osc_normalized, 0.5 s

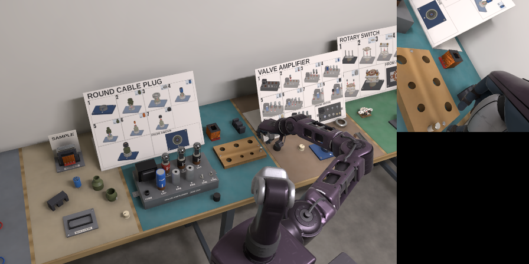R 493 -503 94, 15 -12 -98, 97 19 13, 13, tips 13 21 105, 13 57 106, 5 36 63, -9 34 55, -18 33 50. Base. Camera -204 381 1162, 56 -45 -69, -60 -80 4

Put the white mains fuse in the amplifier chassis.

[-0.001, -0.032, -0.006, 0.005, 0.013, -0.006, 0.67, 0.000, 0.000, 0.000, 0.000, 0.000, 0.000, 0.000, 0.000, 0.000, 0.000, 0.000, 0.000, 0.000, 0.000, 0.000, 0.000, 0.000, 0.000]
